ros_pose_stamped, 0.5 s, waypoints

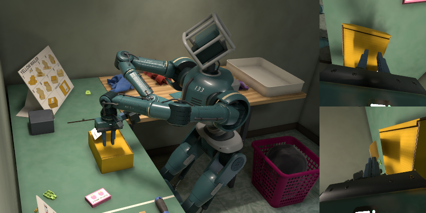R 490 -59 162, 93 -4 -37, -37 2 -93, 0. L 544 42 124, 0 0 -100, 100 -4 0, 26. Base. Camera 962 1213 991, -43 -77 -48, -89 44 9
right_pose: {position: {x: 0.4900, y: -0.0594, z: 0.1616}, orientation: {x: -0.571, y: 0.598, z: -0.408, w: 0.388}}
right_gripper: {position: 0.0000}
left_pose: {position: {x: 0.5440, y: 0.0417, z: 0.1242}, orientation: {x: -0.719, y: -0.695, z: 0.000, w: 0.003}}
left_gripper: {position: 0.0256}
base: {forward: 0.0000, left: 0.0000, turn_left: 0.000}

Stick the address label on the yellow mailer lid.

right_pose: {position: {x: 0.4731, y: -0.0349, z: 0.1614}, orientation: {x: -0.569, y: 0.599, z: -0.406, w: 0.390}}
right_gripper: {position: 0.0005}
left_pose: {position: {x: 0.5440, y: 0.0418, z: 0.1235}, orientation: {x: -0.719, y: -0.695, z: 0.000, w: 0.003}}
base: {forward: 0.0002, left: 0.0002, turn_left: 0.000}
